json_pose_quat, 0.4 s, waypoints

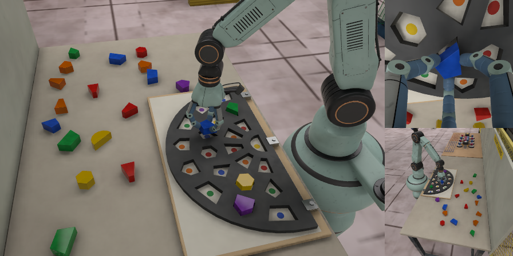R 341 -115 68, 0 4 -100, 59 81 3, 33, tips 0 -22 146, 21 13 146, -22 13 146. Base. Camera 576 585 742, -19 -70 -69, -97 24 2
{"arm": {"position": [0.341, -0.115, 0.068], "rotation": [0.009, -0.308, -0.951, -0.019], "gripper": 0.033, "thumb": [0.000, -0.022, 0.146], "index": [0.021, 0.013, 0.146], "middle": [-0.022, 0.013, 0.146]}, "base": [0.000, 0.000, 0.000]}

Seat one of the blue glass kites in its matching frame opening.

{"arm": {"position": [0.342, -0.114, 0.063], "rotation": [0.009, -0.298, -0.954, -0.019], "gripper": 0.018, "thumb": [0.000, -0.013, 0.143], "index": [0.012, 0.007, 0.142], "middle": [-0.013, 0.005, 0.142]}}
